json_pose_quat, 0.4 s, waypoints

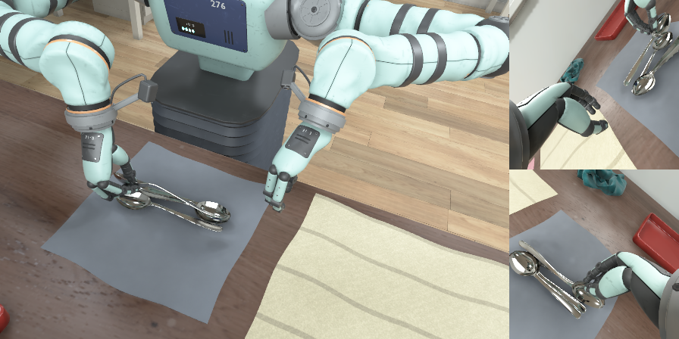R 543 59 66, -42 21 -88, 91 5 -42, 0, tips 13 34 104, 21 42 104, 3 44 104. L 491 289 101, 0 0 -100, -98 21 0, 22, tips 13 -22 104, 18 -57 105, 3 -57 105. Base. Camera 876 344 519, -69 -18 -70, -34 94 9
{"right": {"position": [0.543, 0.059, 0.066], "rotation": [0.229, -0.684, -0.688, 0.076], "gripper": 0.000, "thumb": [0.013, 0.034, 0.104], "index": [0.021, 0.042, 0.104], "middle": [0.003, 0.044, 0.104]}, "left": {"position": [0.491, 0.289, 0.101], "rotation": [0.000, 0.630, -0.776, -0.003], "gripper": 0.022, "thumb": [0.013, -0.022, 0.104], "index": [0.018, -0.057, 0.105], "middle": [0.003, -0.057, 0.105]}, "base": [0.000, 0.000, 0.000]}

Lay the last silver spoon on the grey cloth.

{"right": {"position": [0.544, 0.058, 0.049], "rotation": [0.243, -0.697, -0.672, 0.052], "thumb": [0.015, 0.052, 0.096], "index": [0.017, 0.032, 0.099], "middle": [0.004, 0.038, 0.101]}}
